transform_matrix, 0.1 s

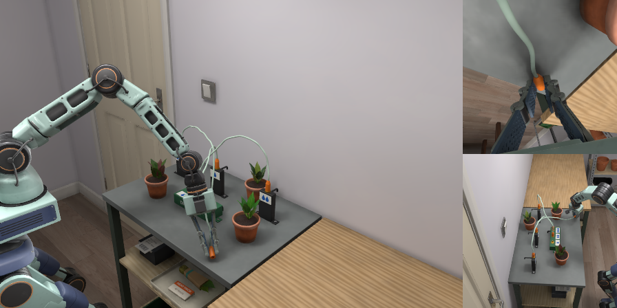R 417 -461 39, -7 -40 -91, 81 -56 18, 16. Camera -211 -1222 827, 62 66 -42, 73 -68 0
matrix: 0.585 0.808 -0.071 0.417 0.724 -0.560 -0.403 -0.461 -0.365 0.184 -0.913 0.039; gripper: 0.016

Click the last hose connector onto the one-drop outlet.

matrix: 0.661 0.750 0.023 0.412 0.704 -0.610 -0.364 -0.447 -0.259 0.256 -0.931 0.073; gripper: 0.000
